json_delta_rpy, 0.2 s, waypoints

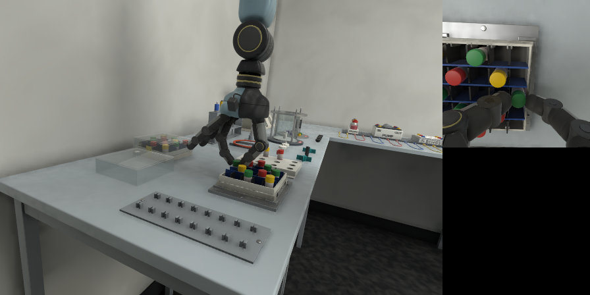R 564 46 67, 1 3 -100, 100 0 1, 15, tips 0 -17 176, 30 127 155, 0 20 177, -30 127 155. Camera 352 608 235, 41 -88 -23, -89 -44 9

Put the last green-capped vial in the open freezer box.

{"arm": {"position": {"x": 0.1, "y": 0.1, "z": 0.1}, "grip": 0.00, "thumb": {"thumb_x": 0.0, "thumb_y": 0.1, "thumb_z": -0.6}, "index": {"index_x": 0.0, "index_y": 0.1, "index_z": -0.1}, "middle": {"middle_x": 0.0, "middle_y": -2.1, "middle_z": -1.0}, "ring": {"ring_x": 0.0, "ring_y": 0.1, "ring_z": -0.1}}}
